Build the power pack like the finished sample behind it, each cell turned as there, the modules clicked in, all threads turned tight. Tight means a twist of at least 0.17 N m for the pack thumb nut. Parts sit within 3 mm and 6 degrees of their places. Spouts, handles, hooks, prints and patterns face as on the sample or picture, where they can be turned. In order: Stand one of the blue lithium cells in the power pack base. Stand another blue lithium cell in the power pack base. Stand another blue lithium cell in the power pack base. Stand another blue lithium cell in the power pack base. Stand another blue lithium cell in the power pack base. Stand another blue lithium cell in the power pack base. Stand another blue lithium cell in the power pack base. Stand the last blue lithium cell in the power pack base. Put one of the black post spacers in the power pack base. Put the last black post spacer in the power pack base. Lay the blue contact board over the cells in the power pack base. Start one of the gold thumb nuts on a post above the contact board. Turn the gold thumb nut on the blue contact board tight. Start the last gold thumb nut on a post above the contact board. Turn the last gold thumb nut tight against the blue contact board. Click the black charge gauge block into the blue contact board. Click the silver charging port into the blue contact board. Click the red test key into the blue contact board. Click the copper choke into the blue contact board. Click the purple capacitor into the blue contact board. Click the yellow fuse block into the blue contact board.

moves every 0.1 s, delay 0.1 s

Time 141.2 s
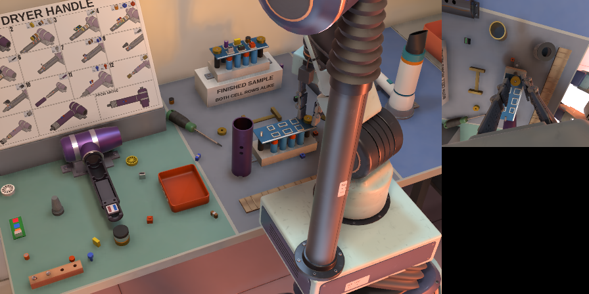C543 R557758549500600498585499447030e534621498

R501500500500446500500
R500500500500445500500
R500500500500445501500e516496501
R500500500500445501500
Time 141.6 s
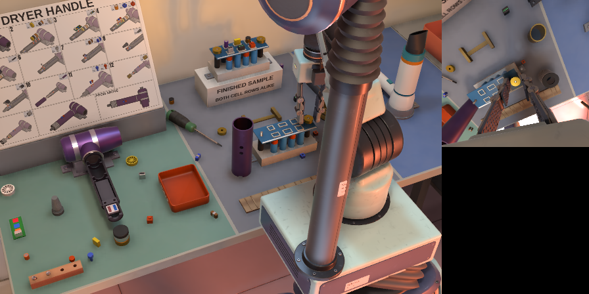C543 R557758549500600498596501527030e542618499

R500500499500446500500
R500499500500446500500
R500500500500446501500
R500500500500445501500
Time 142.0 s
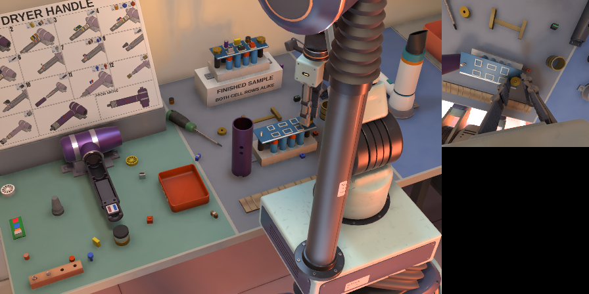C543 R557758549500600498546502589030e549617499

R500500500501445501500
R500500500501446501500
R500500500500451500500
R500500500500463500500e507500501
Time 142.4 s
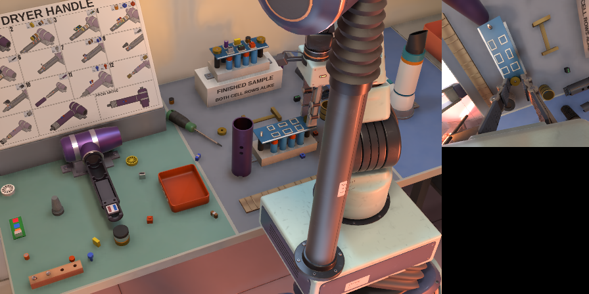C543 R558758549499600498466501594030e558616500

R500500500500477500500
R500500499500491500500
hold
R500500500500500500500
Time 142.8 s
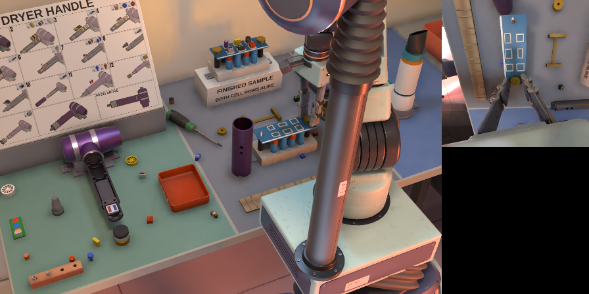C543 R557758549500600498441501580030e560616500

hold
hold
R500500500500500500470
hold
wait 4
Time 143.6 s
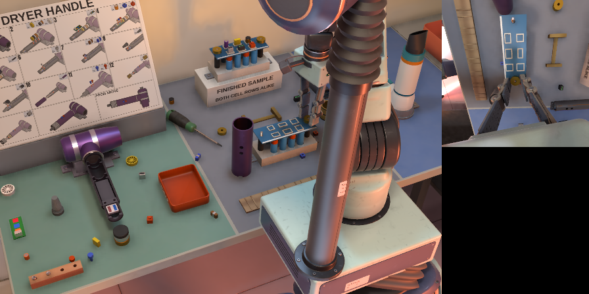C543 R558758549500600498440501580024e560616500

hold
hold
hold
hold
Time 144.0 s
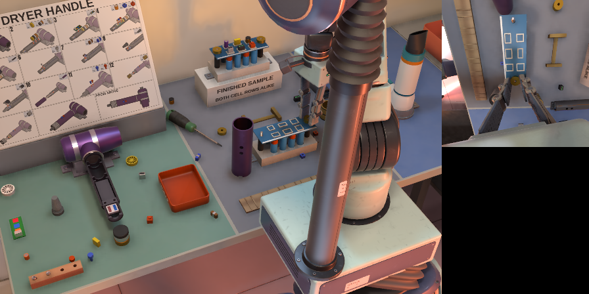C543 R558758549500600498440501580023e560616500

R500500500500513500500
R500500500500535500500
R500500500500549500500
R500500500500554500500
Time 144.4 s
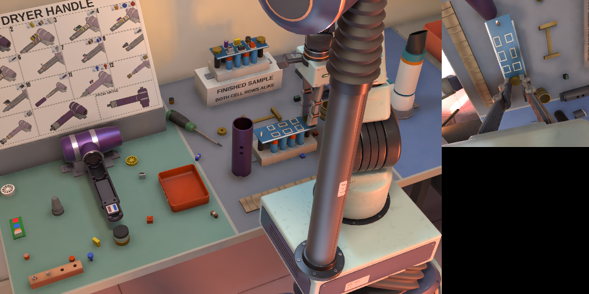C543 R558758549499600498471502596022e558616500

R500500500499554500500
R500500500499554499500e481503499
R500500500499554499500
R500500500499556500500
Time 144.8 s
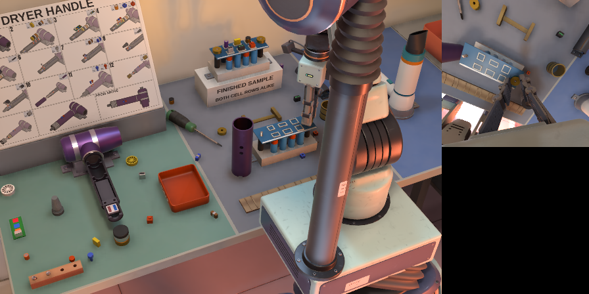C543 R558758549499600498551502586022e552616499

R500500500499554500500
R500500501499554500500e479505500
R500500501499555500500
R500500501500554499500
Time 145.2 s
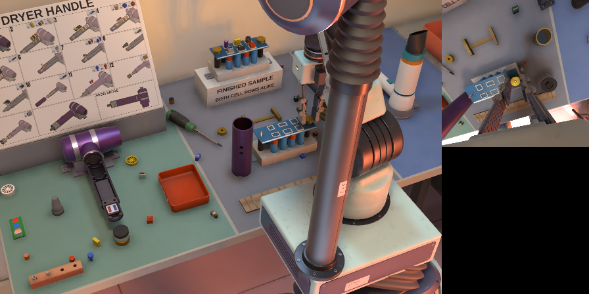C543 R557758549499600498598501520022e543618499

R500500501500555499500
R500500501499555499500
R500500501499554499500
R500500500499554499500e476511498
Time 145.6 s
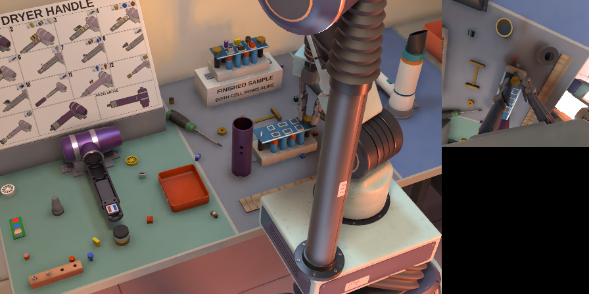C543 R557758549498600498581500441022e536621499

R500500500499554498500
R500500500499555498500
R500500500499556499500
R500500500499555499500
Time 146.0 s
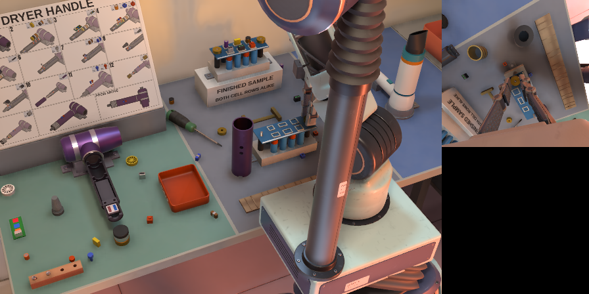C543 R557758549499600499511499401022e526625498

R500500500498554499500e475517501
R500500500499555500500
R500500500499554500500
R500500500499555500500e479520501
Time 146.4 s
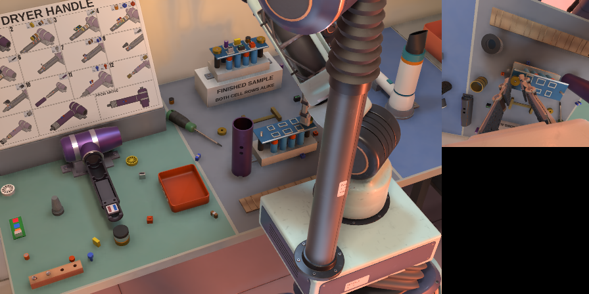C543 R557759549499600499434499425022e517631497

R500500500499554500500
R500500500499554500500
R500500500499554500500
R500500500499554500500e484520501
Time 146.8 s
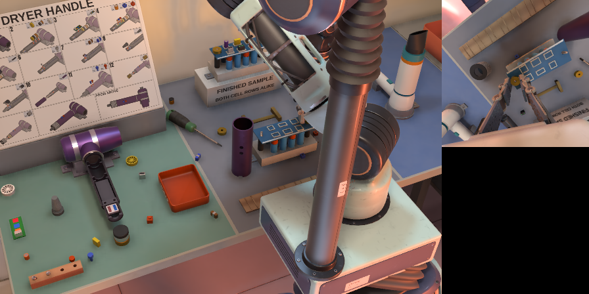C543 R558759549499600498400499498022e508639497

R500500500499549500500
R500500500500538499500
R500500500500525499500
R500500500499511500500
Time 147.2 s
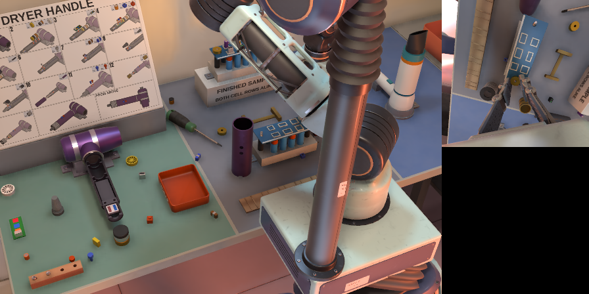C543 R558759549499600499419500559022e503646497

hold
hold
R500500500500500499510
R500500500500500499507
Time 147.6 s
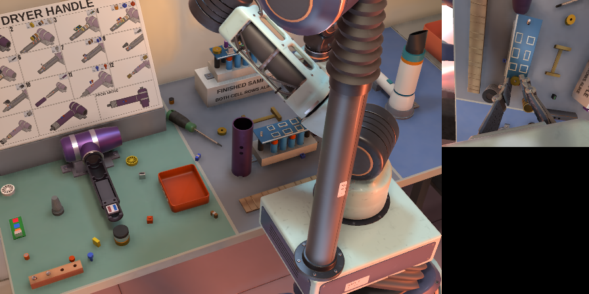C543 R558759549499600498423500563022e502646497

hold
hold
R500500500499496500500
R500500500500477500500
